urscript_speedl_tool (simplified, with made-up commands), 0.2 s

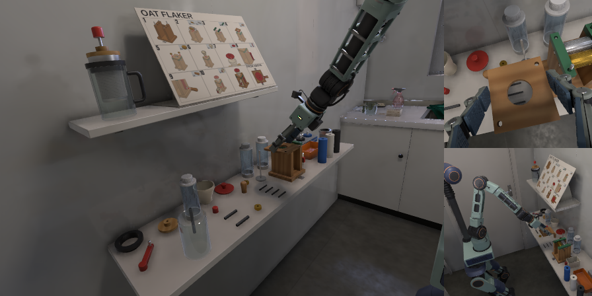R 194 282 789, -44 76 47, 73 0 68, 91. Base. Camera 480, -4 33 94, 99 11 0

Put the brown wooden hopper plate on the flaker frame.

speedl(in_tool([0.035, 0.224, -0.033, 0.00, 0.00, 0.00]), a=5)
rq_move(104)
set_base([0.000, 0.000, 0.00])
